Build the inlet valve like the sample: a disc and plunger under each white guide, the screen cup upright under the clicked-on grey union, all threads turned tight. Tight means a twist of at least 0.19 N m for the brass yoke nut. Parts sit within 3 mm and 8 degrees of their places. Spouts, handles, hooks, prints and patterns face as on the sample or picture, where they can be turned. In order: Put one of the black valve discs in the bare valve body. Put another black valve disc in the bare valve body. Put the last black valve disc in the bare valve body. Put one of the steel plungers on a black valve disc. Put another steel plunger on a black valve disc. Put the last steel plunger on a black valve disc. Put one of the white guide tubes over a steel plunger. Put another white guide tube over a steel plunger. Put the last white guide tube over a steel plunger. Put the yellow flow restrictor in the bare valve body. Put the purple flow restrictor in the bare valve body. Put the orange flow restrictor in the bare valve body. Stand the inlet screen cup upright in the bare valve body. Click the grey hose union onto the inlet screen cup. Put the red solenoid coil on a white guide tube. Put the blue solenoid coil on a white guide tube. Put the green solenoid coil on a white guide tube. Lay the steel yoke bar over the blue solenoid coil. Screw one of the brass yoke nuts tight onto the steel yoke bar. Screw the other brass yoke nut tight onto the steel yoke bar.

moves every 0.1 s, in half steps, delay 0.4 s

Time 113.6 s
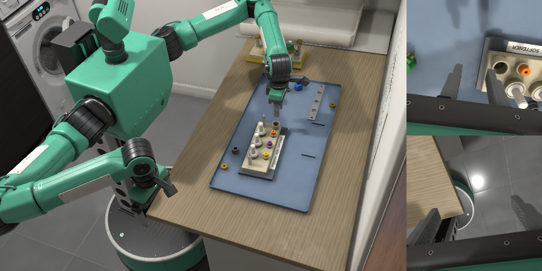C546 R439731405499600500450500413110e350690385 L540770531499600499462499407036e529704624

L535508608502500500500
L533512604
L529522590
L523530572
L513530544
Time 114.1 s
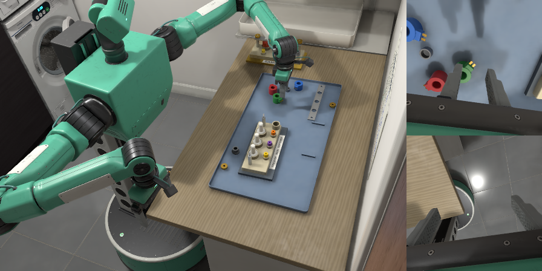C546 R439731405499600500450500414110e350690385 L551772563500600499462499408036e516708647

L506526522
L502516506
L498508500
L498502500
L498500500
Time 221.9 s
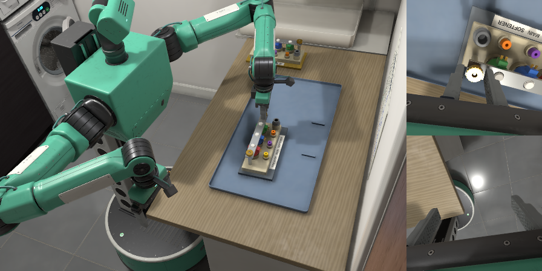C546 R439731405499600500450500413110e350690385 L526765524499600501487501401031e532705617

L500498502500386500500
L498498502500384500500e500494498
L498498502500384500500
L498498502500386498500
L498500502500386500500e500494496
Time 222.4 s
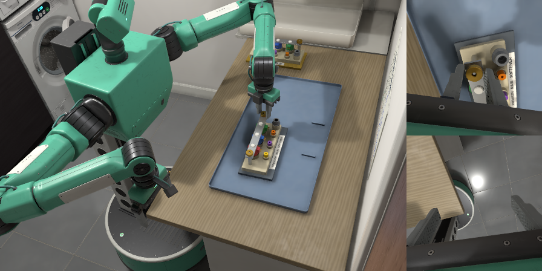C546 R439731405499600500450500413110e350690385 L526765524500600500580500440031e532703617

L500498502500386500500
L500498502500384500500
L498498502500386500500e498488496
L498498502500384500500
L498498502500386498500
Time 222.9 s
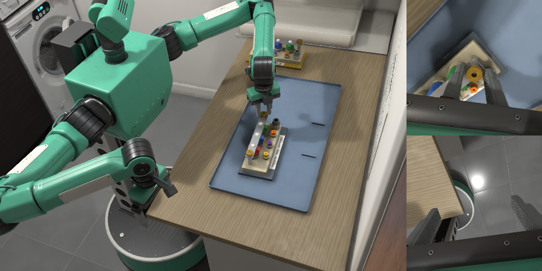C546 R439731405499600500450500413110e350690385 L525765524500600500591500541031e532701617

L500498500500386498500
L500498502500396500500
L498498502500412500500e500490496
L498498502500440500469
L498498502500474500500
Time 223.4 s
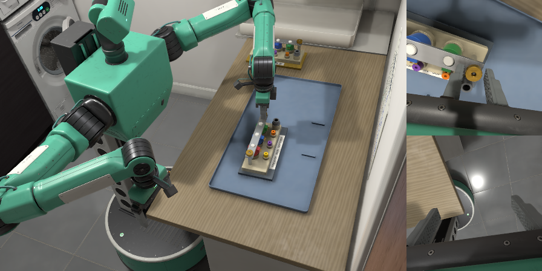C546 R439731405499600500450500413110e350690385 L526765524500600500509500600031e531699617

hold
L500500502500500500500
hold
hold
L498500502500528500500
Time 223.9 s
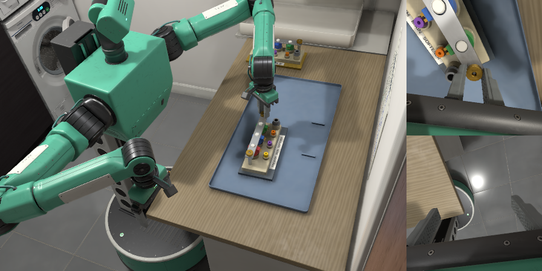C546 R439731405499600500450500413110e350690385 L526765524500600500446500584023e531698616

L498500502500560500500
L500500502500588500500
L500500502500604500500e502506498
L500500502500614500500
L500500502500616500500
L500500502500616500500e500504500
L500500502500616500500
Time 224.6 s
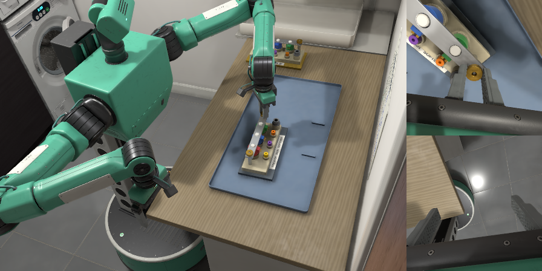C546 R439731405499600500450500413110e350690385 L526765524500600501481499598023e531699616

L500500502500614500500
L500500502500614500500
L500500502500616500500e502504498
L500500502500616500500
L498500502500616500500
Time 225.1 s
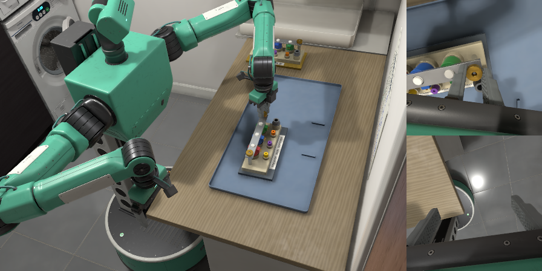C546 R439731405499600500450500413110e350691385 L526765524500600500576500564023e531701617

L498500502500616500500e502508498
L498500502500614500500
L498500502500614500500
L500500502500614500500e500502498
L500500502500616500500
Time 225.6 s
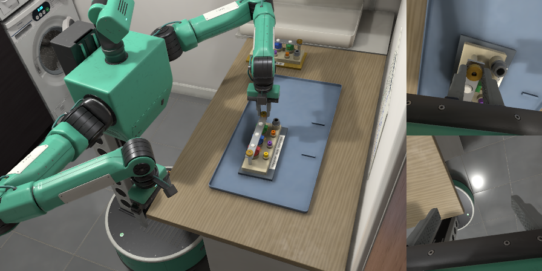C546 R439731405499600500450500413110e350690385 L526765524500600500594500465023e532703617

L500500502500616500500
L500500502500616500500
L500500502500616500500e502504496
L500500502500616500500
L500500502500616500500
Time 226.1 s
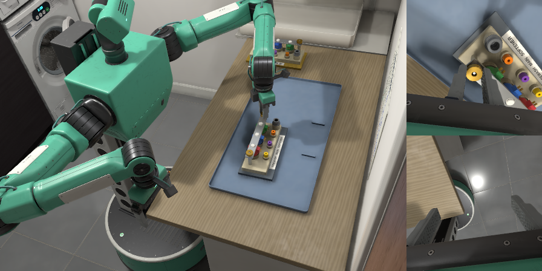C546 R439731405499600500450500414110e350690385 L526765524500600500515500401023e532704617

L500500502500612500500e502506496
L500500502500596500500
L500500502500574500500
L500500502500542500500
hold
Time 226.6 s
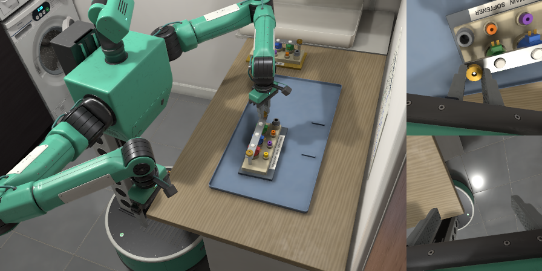C546 R439731405499600500450500413110e350690385 L526765524500600500421500439023e532706617

L500500502500502500500
hold
L500500502500500500510
L500500502500500500508
hold
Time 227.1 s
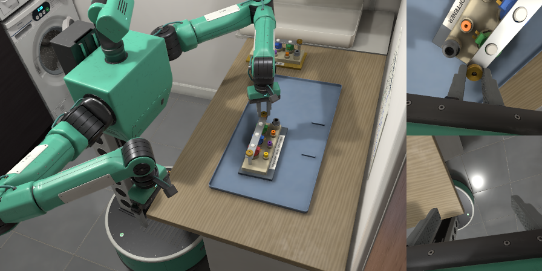C546 R439731405499600500450500413110e350690385 L526765524500600500400500490023e532707617

hold
L496498502500494500500
L496498502500472500500e500494498
L498498502500444500500
L500498502500414500500
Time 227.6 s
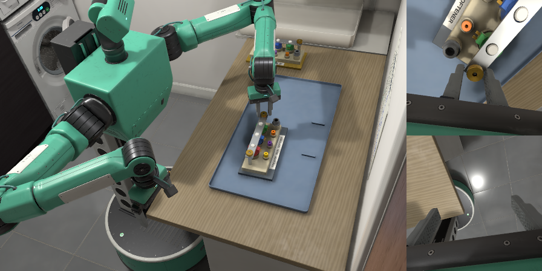C546 R439731405499600500450500413110e350690385 L526765524500600500400500491031e532707617

L500498502500394500500e500496498
L498500502500386500500
L498498502500386500500e500494498
L498498502500386500500
L498498502500384500500e500494498
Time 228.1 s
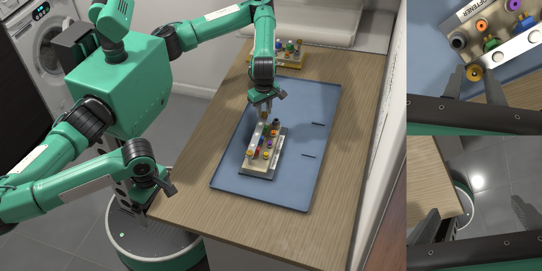C546 R439731405499600500450500413110e350690385 L526765524500600500417500445031e532706617

L498500502500386500500
L500498502500386498500e500494498
L500498502500384498500
L498498500500386500500e500494498
L498500500500386500500
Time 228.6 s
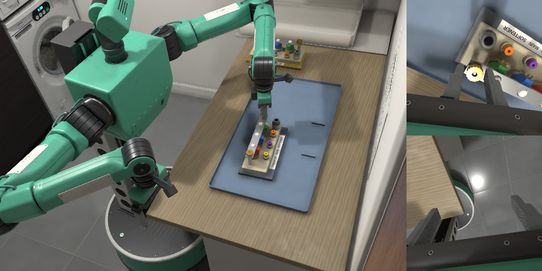C546 R439731405499600500450500413110e350690385 L525765524499600500507501400031e532705617

L500498502500384500500e500494498
L500498502500384500500
L498498502500386498500e500492500
L498500502500386498500
L500498502500384498500e498488498
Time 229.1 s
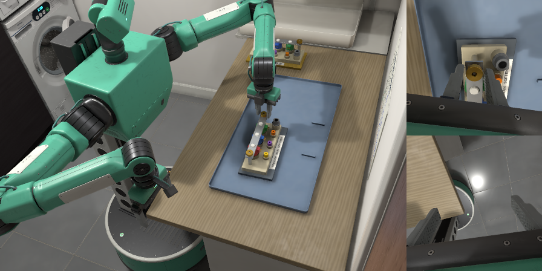C546 R439731405499600500450500413110e350690385 L526765524500600501591500458031e532703617

L500498502500384500500
L498498502498386500500
L498498502500386500500
L498500502500384500500e500488496
L498500502500384500500
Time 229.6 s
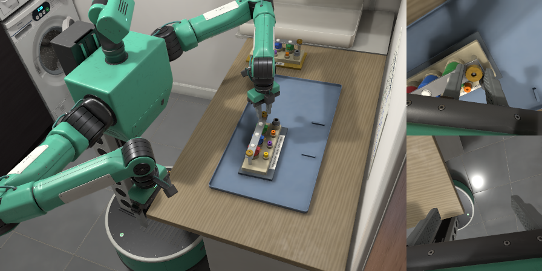C546 R439731405499600500450500413110e350690385 L526765524500600501581499559031e531701616

L498498502500388500500
L500498502500404500500
L500498502500426500469
L498498502500458500500
L498498502
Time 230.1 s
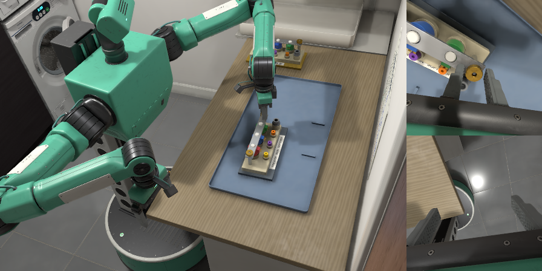C546 R439731405499600500450500413110e350690385 L525765524500600500488500599031e531699616

hold
hold
hold
hold
hold
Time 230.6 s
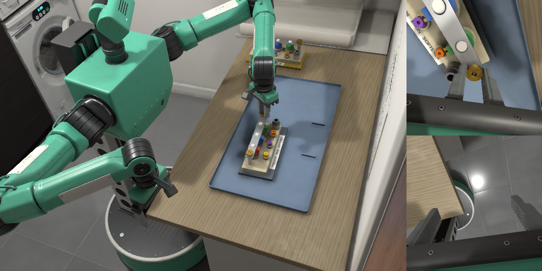C546 R439731405499600500450500413110e350690385 L526765524500600500446500584024e531699617

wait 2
L496498502500528500500
L496498502500560500500e500496496
L496498502500588500500
L496498502500606500500
L496498502500614500500
L496498502500616500500e502504498
L496498502500616500500
L496498502500616500500
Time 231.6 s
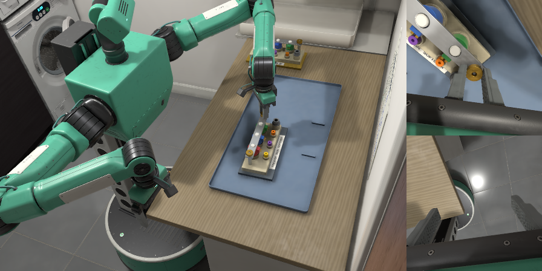C546 R439731405499600500450500413110e350690385 L526765524500600500482500598024e531699616

L498498502500616500500
L498498504500616500500e500504500
L498498504500616500500
L498498504500616500500
L498498504500616500500e502506498
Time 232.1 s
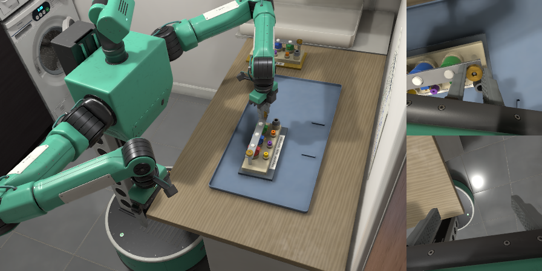C546 R439731405499600500450500413110e350690385 L526765524500600500576500565024e531701617

L498498502500616500500
L498498502500616500500
L498498502500616500500e502508498
L498498504500616500500
L498498504500616500500e500502498
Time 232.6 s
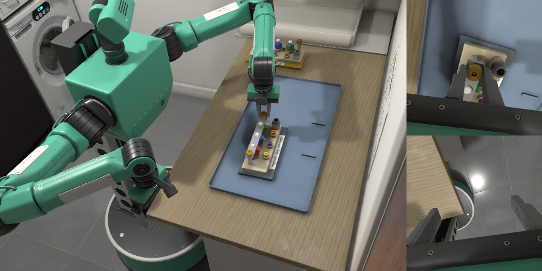C546 R439731405499600500450500413110e350690385 L526765524500600500594500465024e532703617

L498498504500616500500
L498498502500614500500
L498498502500614500500e502504496
L498498502500616500500
L498498502500616500500
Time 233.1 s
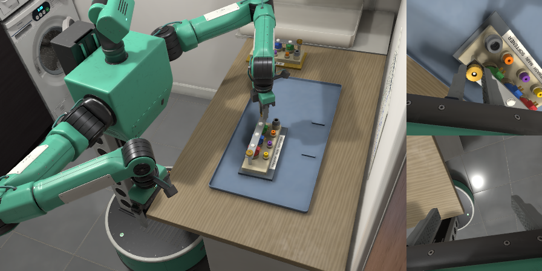C546 R439731405499600500450500414110e350690385 L525765524500600500515500401024e532704617

L498498502500612500500e502506496
L498498502500596500500
L498498502500574500500
L498498502500542500500
L498498502500516500500
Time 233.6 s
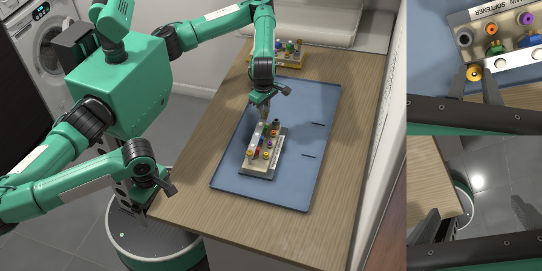C546 R439731405499600500450500413110e350690385 L525765524500600500421500439024e532706617

hold
hold
L498498502500498500510
L498498502500498500508
L498498502500500500500
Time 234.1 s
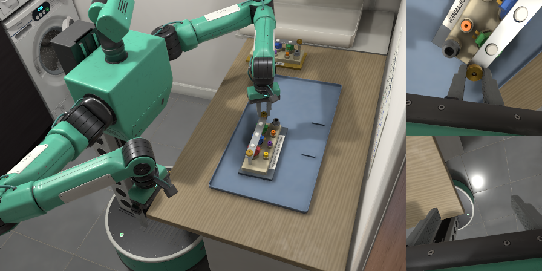C546 R439731405499600500450500413110e350690385 L526765524500600500400500490024e532707617

hold
L500500502500496500500
L500500502500472500500
L498498502500442500500e500494496
L498498502500414500500
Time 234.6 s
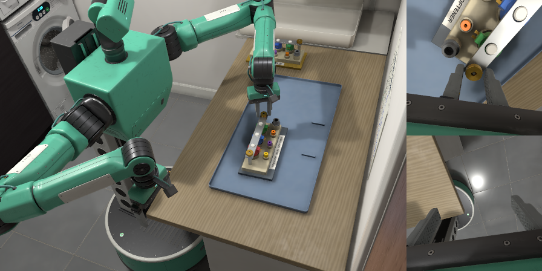C546 R439731405499600500450500413110e350690385 L525765524500600500400500490032e532707617

L498498502500396500500
L498498502500388500500e500494500
L500498502500386500500
L500498500500384500500
L498500500500386500500e500494498
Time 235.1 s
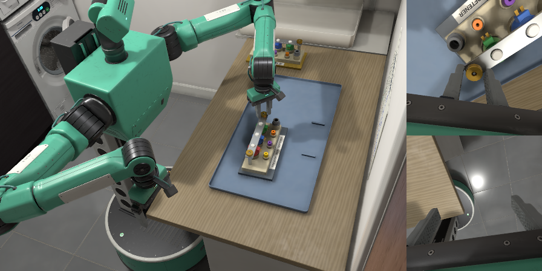C546 R439731405499600500450500413110e350690385 L525765524500600500411500453032e532706617

L498498502500386500500
L498498502500386500500
L498498502500386500500e500494498
L498498502500384500500
L500498502500386498500
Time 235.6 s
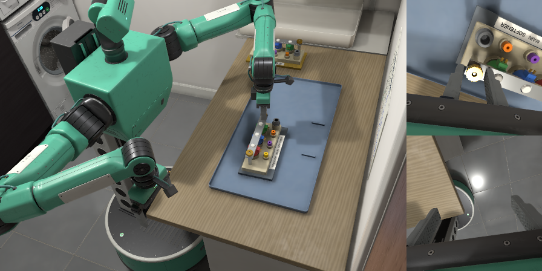C546 R439731405499600500450500413110e350690385 L525765524500600500496500400032e532705617

L500500502500386498500e500494498
L498500502500384500500
L498498502500386500500e500492498
L500498502500386500500
L500498502500384500500e498488498
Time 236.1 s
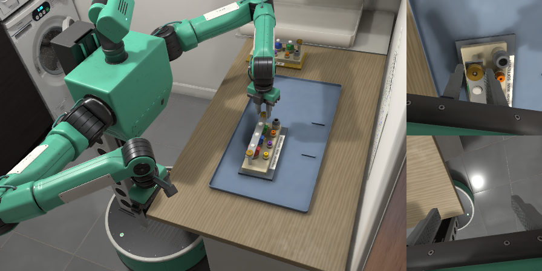C546 R439731405499600500450500413110e350690385 L525765524500600500585500448032e532704617

L498500502500386500500
L498498502500386498500
L498498502500386498500
L498498502500386500500e500490496
L498498502500384500500
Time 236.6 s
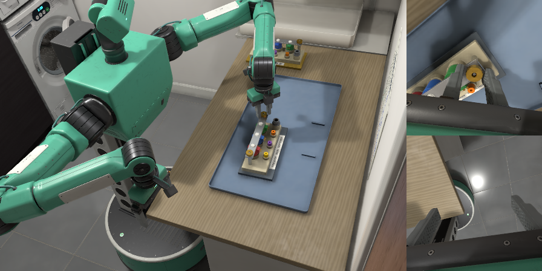C546 R439731405499600500450500414110e350690385 L525765524500600500587500549032e531701617

L500498502500388500500
L500498502500404500500
L500498502500426500468
L498498502500458500500
L498500502500484500500
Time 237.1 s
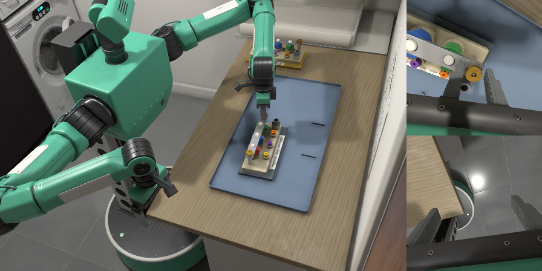C546 R439731405499600500450500413110e350690385 L525765524500600501500499600032e531699616

hold
hold
hold
L498500502500530500500e500494498
L498500502500560500500
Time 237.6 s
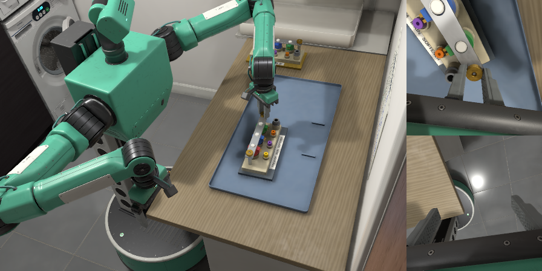C546 R439731405499600500450500413110e350690385 L526765524500600500447500585024e531699616

L498500502500586500500
L498500502500604500500
L498500502500614500500e502508498
L498500502500614500500
L498500502500614500500
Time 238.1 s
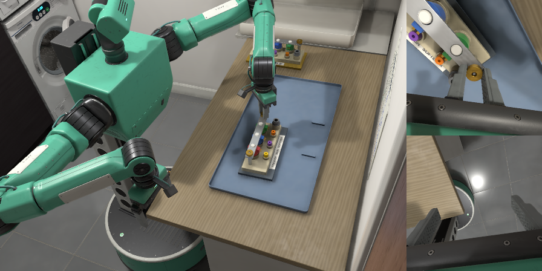C546 R439731405499600500450500413110e350690385 L526765524500600500473500596024e531698616

L498500502500616500500e502508498
L498500502500616500500
L498500502500614500500
L498500502500614500500e502508500
L498500502500616500500
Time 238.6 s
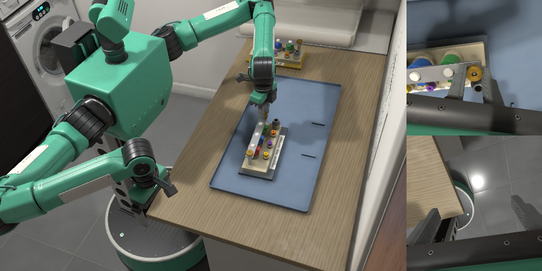C546 R439731405499600500450500413110e350690385 L526765524500600500570500572024e531701617

L498500502500616500500e500500498
L498500502500616500500
L498500502500614500500
L498500502500614500500
L498500502500614500500e502504498
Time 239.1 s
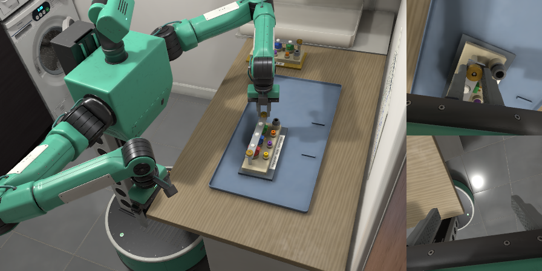C546 R439731405499600500450500413110e350690385 L526765524500600500597500474024e532703617

L498500502500616500500
L498500502500616500500
L498500502500614500500e502508496
L498500502500614500500
L498500502500614500500
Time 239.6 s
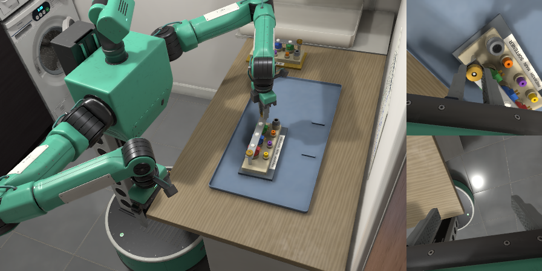C546 R439731405499600500450500413110e350690385 L526765524500600500525500403024e532704617

L498500502500616500500e500500496
L498500502500612500500
L498500502500596500500
L498500502500574500500
L498500502500542500500
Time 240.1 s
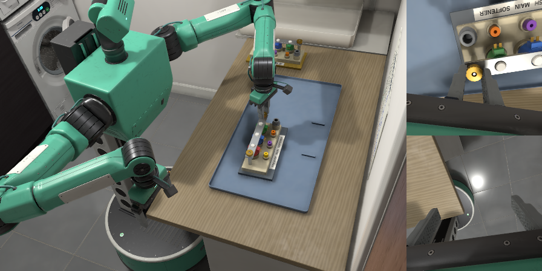C546 R439731405499600500450500414110e350690385 L526765524500600500427500431024e532706617

hold
hold
hold
L498500502500500500510
L498500502500500500508
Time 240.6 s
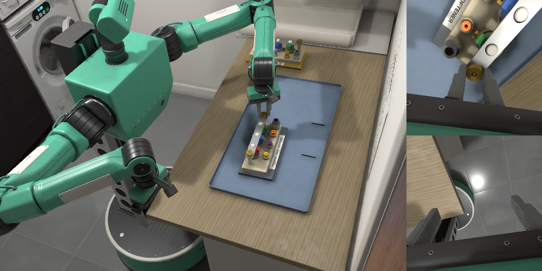C546 R439731405499600500450500413110e350690385 L526765524500600500400500490024e532707617

hold
hold
L498498502500484500500
L498498502500456500500
L500498502500426500500e500492498
L500498502500402500500
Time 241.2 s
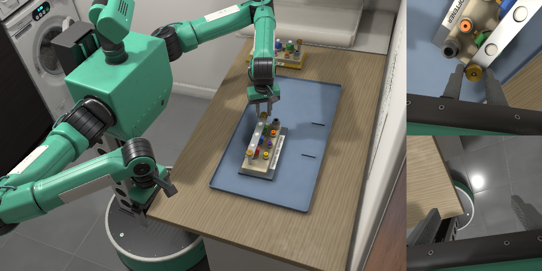C546 R439731405499600500450500413110e350690385 L525766524500600500400500490032e532707617

L498498502500388500500
L498500502500384500500e500496498
L500498502500384500500
L498498502500384500500
L498498502500382500500e500494498
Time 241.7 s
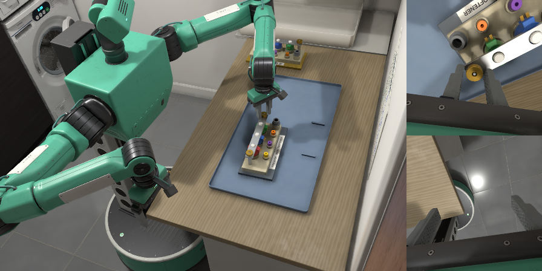C546 R439731405499600500450500413110e350690385 L526765524500600500417500444032e532706617

L500498502500382500500
L500498500500382498500
L498500502500382498500e500494496
L498498502500382500500
L498498502500384500500
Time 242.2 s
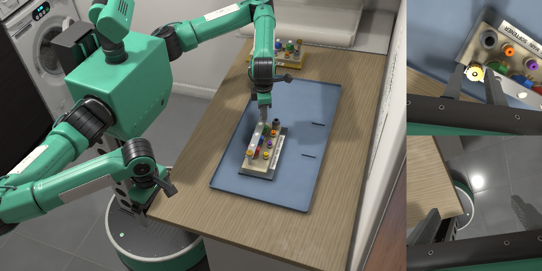C546 R439731405499600500450500413110e350690385 L525766524499600500510500401032e532705617

L500498502500382500500e500494498
L500500502500384500500
L498498502500384498500
L498498502500382498500e500492498
L498498502500382500500
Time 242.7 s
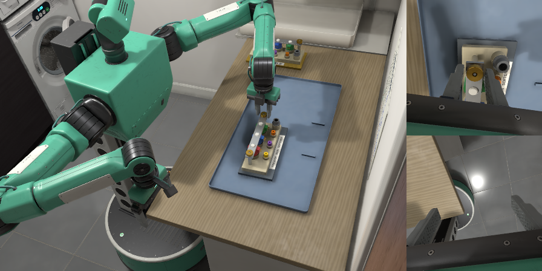C546 R439731405499600500450500413110e350690385 L525765524500600501593500463032e532703617

L498500502500382500500e500492498
L500500502500384500500
L500498500500382498500
L498498502500382498500e500492496
L498498502500382500500
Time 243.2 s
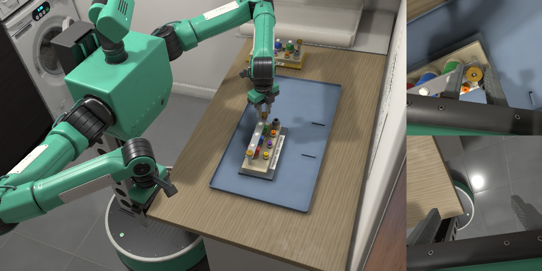C546 R439731405499600500450500413110e350690385 L525765524500600501577500564032e532701617

L498498502500384500500e498486498
L498498502500384500500
L498498502500394500500
L500498502500410500500
L500500502500440500468
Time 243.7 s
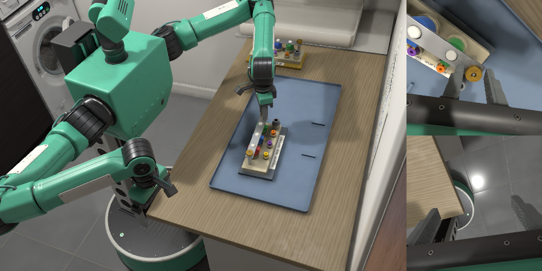C546 R439731405499600500450500413110e350690385 L525765524500600501479499598032e531700616

L500498502500472500500
hold
hold
hold
hold
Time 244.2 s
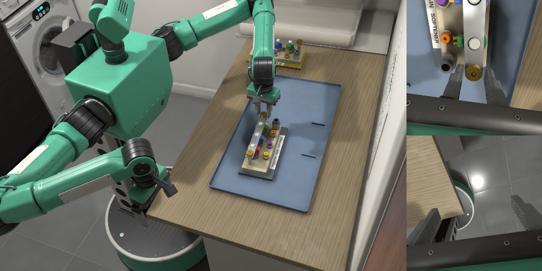C546 R439731405499600500450500413110e350690385 L526765524500600500412500547024e531698616

L498498502500528500500
L498498502500560500500e502502496
L498498502500588500500
L498498502500604500500e502506498
L498498502500612500500
L498500502500614500500e502506498
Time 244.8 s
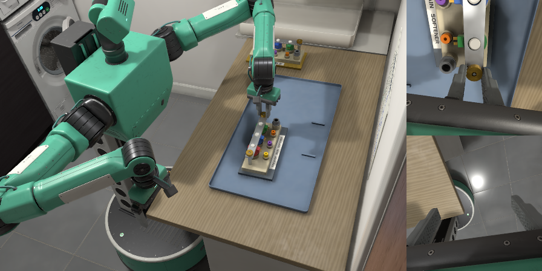C546 R439731405499600500450500413110e350690385 L526765524500600501418500557023e531698616

L498500502500614500500
L498500502500614500500
L498500502500614500500e500504498
L498500502500614500500
L498500502500614500500
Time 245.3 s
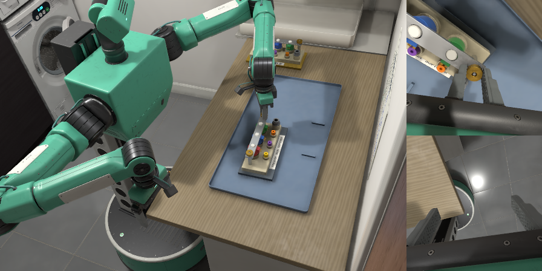C546 R439731405499600500450500413110e350690385 L526766524500600500500500600023e531700616

L498500502500614500500
L498500502500614500500e502504498
L498500502500614500500
L498500502500614500500
L498500502500614500500e502508498
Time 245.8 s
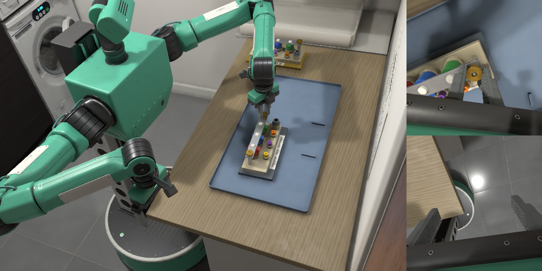C546 R439731405499600500450500413110e350690385 L526766524500600500587500549023e531702617

L498500502500614500500
L498500502500614500500
L498500502500614500500e500502498
L498500502500614500500
L498500502500614500500
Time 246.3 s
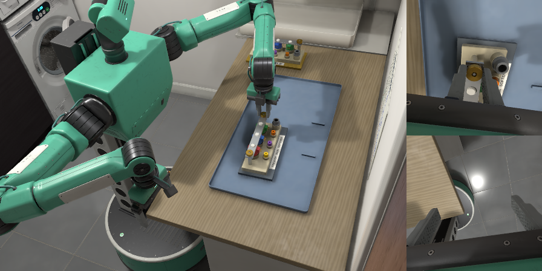C546 R439731405499600500450500413110e350690385 L526766524500600500586500449023e532703617

L498500502500614500500
L498500502500614500500e502504496
L498500502500612500500
L498500502500598500500
L500500502500578500500
